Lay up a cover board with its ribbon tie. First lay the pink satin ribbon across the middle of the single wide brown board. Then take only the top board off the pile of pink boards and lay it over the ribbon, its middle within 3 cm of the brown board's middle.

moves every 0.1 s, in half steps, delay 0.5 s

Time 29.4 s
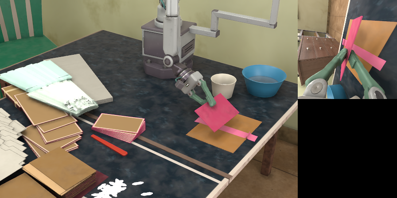C529 R559685567564556448456583535001

hold
hold
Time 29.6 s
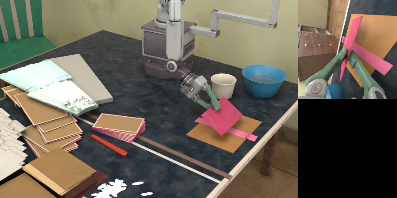C529 R563689566566556451455583533001

R500500500500500500518
R500504500
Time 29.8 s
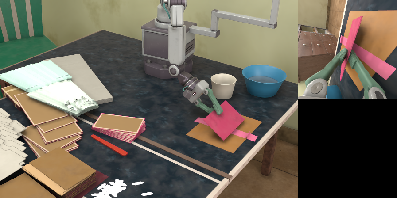C529 R564692566566556450455583533001

R499510502
R496514502500500500506
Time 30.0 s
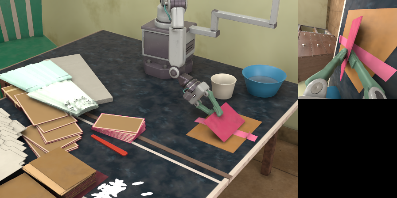C529 R565694566566556450455583533001

R496514502502500501500
R499512502503500503515
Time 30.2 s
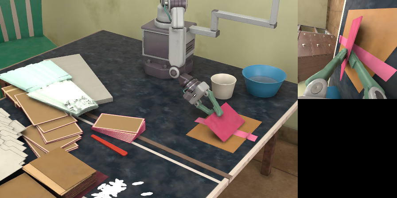C529 R565694566566556450455583533001

R501502498506500508500
R505492497511500515528
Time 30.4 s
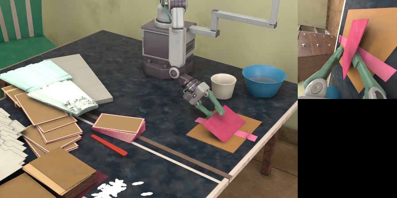C529 R565694566566556450455583533024

R507488495515500520500
R511488493516500521535
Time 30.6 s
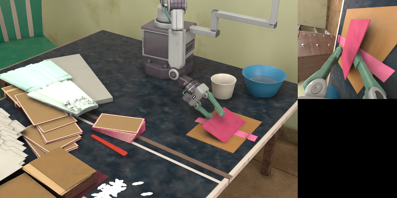C529 R564696566566556450455583533028

R512490492518500522500
R512494492518502522523
